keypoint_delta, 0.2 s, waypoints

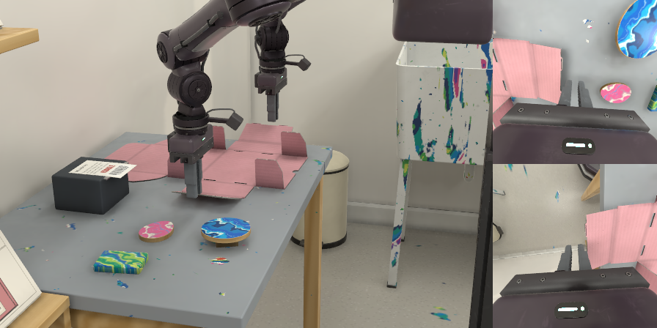R 61 526 1819, 0 100 0, -32 0 -95, 12. L -111 525 1305, 0 100 0, -32 0 -95, 12. Base. Camera 576, -1 34 94, 100 2 0

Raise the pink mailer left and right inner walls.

R499508501501501499501501499 L499509501500500500500500500 B500500500
